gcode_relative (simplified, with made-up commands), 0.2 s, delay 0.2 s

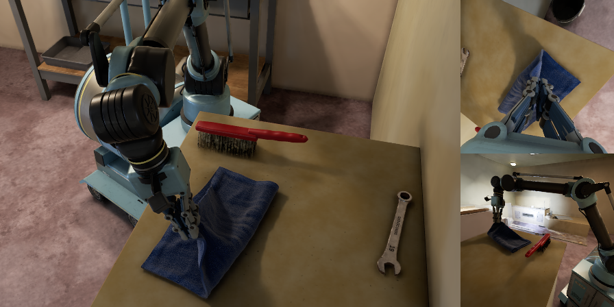R 784 -638 1015, 24 18 -95, -77 -56 -30, 4. Camera 1170 -993 1640, -47 58 -66, 78 63 0

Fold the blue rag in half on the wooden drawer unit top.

G91 G1 X-18.9 Y-16.0 Z-27.2 A1.9 B-4.6 C-5.6 S0.1
